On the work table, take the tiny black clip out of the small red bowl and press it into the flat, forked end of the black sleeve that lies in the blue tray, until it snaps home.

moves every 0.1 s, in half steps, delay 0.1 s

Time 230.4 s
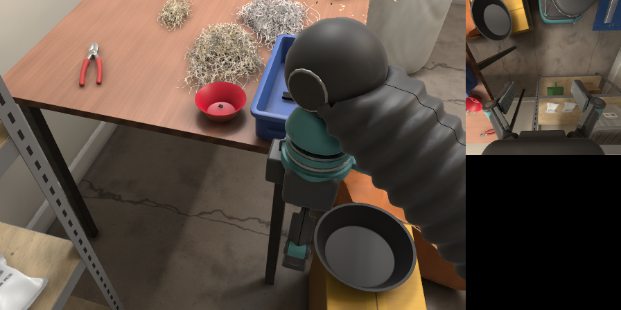C548 R520607319500600500472500404096e580598261

hold
R500494500
R500480500e500482500
R500464500e500464500
R500456500e502454498
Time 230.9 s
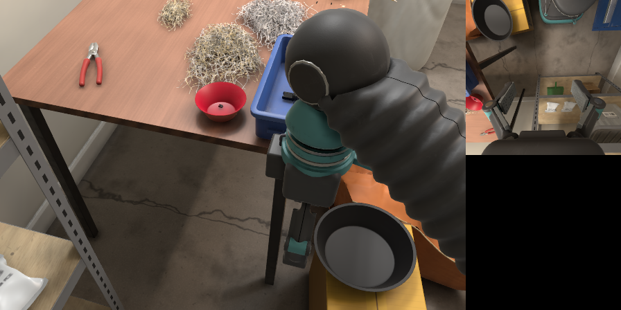C548 R520604319500600500472500404096e580597262

R500460500e502456498
R500472500e502466498
hold
hold
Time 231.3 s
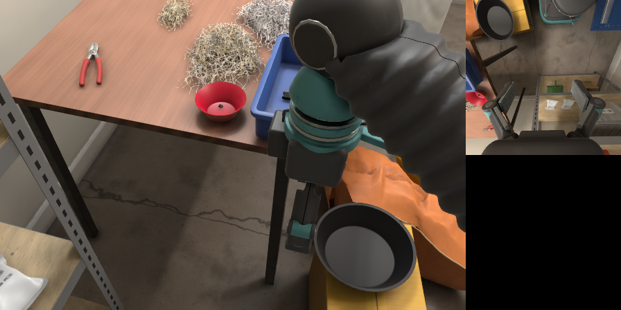C548 R520597319500600500472500404096e580588262

hold
hold
hold
R504506524500522504464
R508514553497544508500
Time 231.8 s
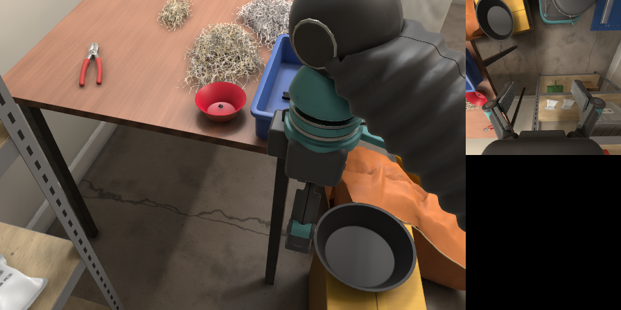C548 R520597319500600500472500404096e580588261

R514524579495564512500
R517528592495578514500
R516530600495584514500
R516528600493586515465
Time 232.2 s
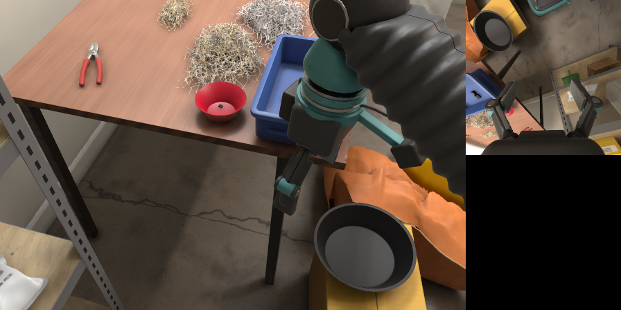C548 R523602334492600498435493425086e579589267

R516528600491586515500
R516528600489584515496
R514530599489584515500
R516530598487584517496
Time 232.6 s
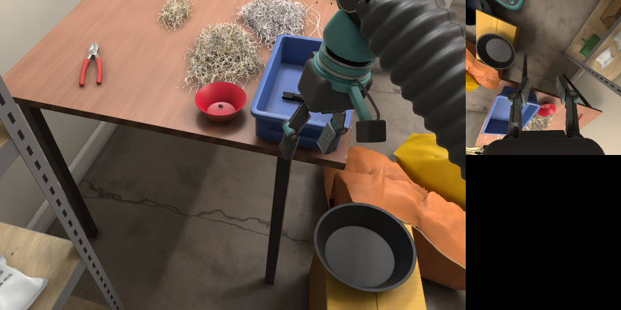C548 R526608355481598499404481478047e578591277

R516528596485584517500
R516530598482584519495
R514530597482584519500
R516530598480582519496
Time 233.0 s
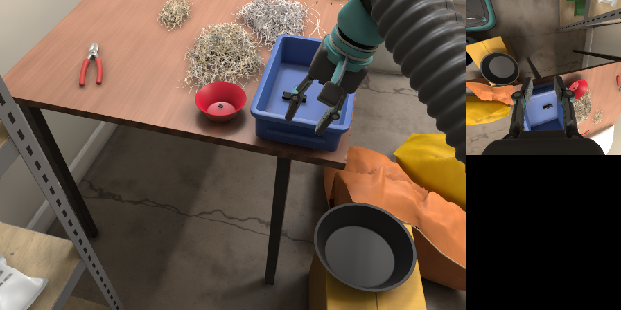C548 R529614375469595503413471540037e578595289

R516532596478582520500
R516534598478582522497
R514532597476580524500
R514534599476580524500
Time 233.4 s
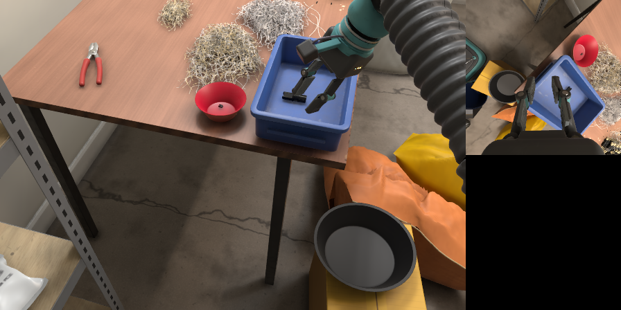C548 R533621396460591510457472585030e579602303

R516540602474580524500
R518544602474576526500
R520560604476568524500
R518568598480556520500
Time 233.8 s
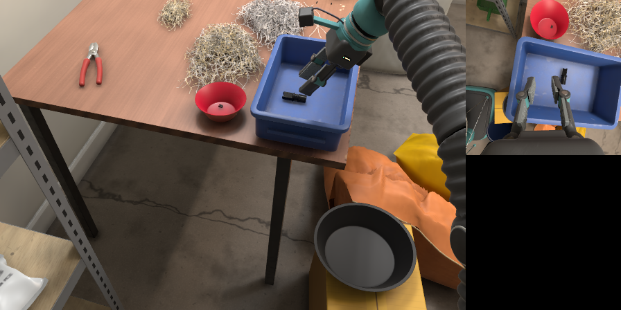C548 R537629417452586518515488598030e580612317

R514568577489532513500
R512554549498512506500
R506530523
hold
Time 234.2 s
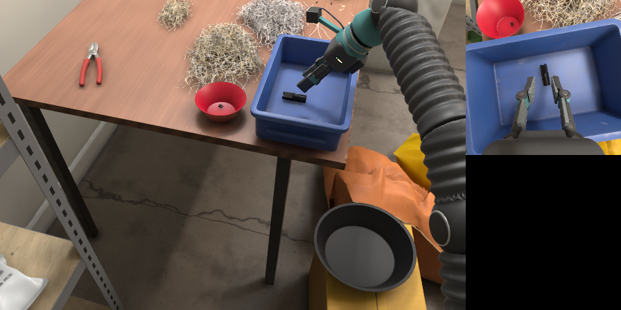C548 R540643434449583523541500591030e582623329

hold
hold
hold
R496506506500496500470
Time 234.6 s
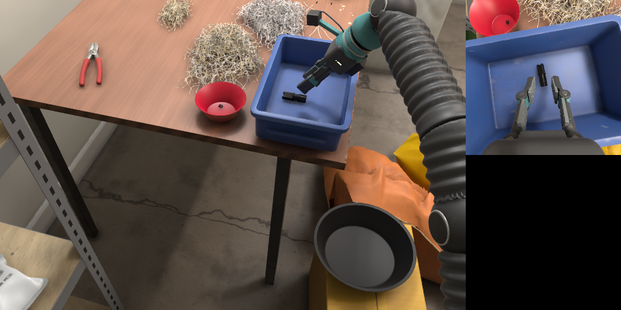C548 R540644435449583523541500591030e582623329

R493514511498492500500
R493524511498492500500
R493522507500494500500
R496516504
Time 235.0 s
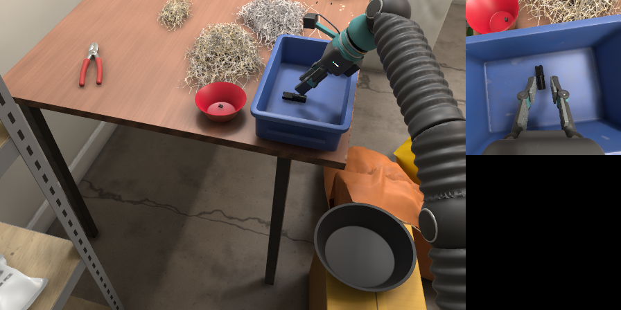C548 R539647436448583520537500593020e581629333

R500514502
hold
hold
R500500500
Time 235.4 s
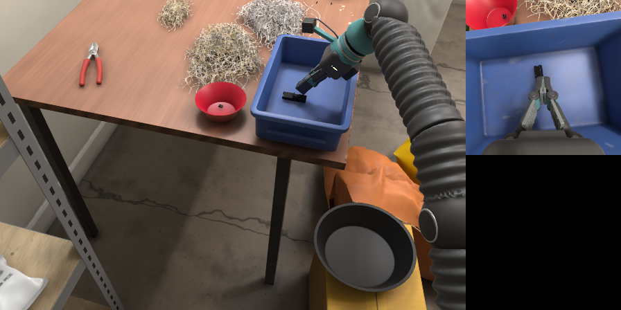C548 R539649437448583520536500593000e581629333

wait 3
R500502500
R500504500
R498504500
R498504500
R500504500
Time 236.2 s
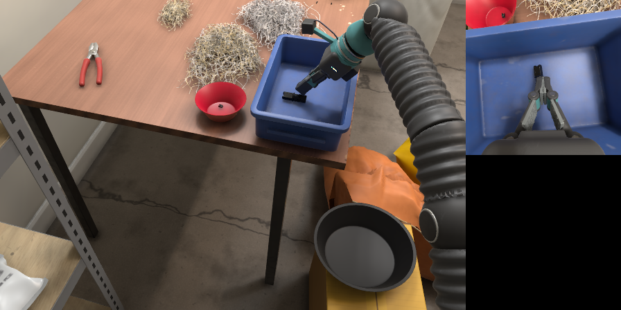C548 R539650437448583520536500593000e581628333

R502504498
R500504498
R500500500
hold
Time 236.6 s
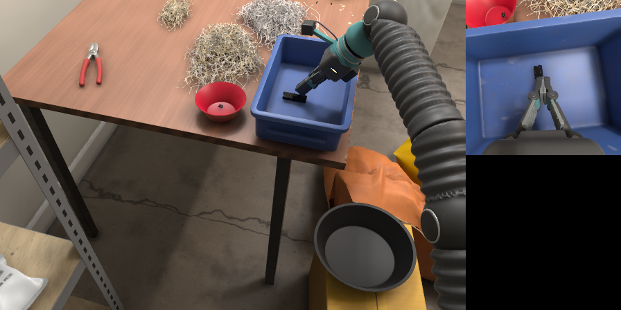C548 R539651437447583520536500593000e581627332

hold
hold
hold
hold
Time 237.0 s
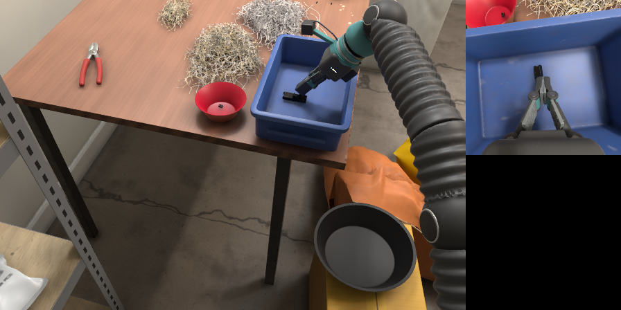C548 R539651437448583520536500593000e581628333

R500502500500498498500
R500504498
R499504492500496500500
R497504484500494500500
R496504476500494500500
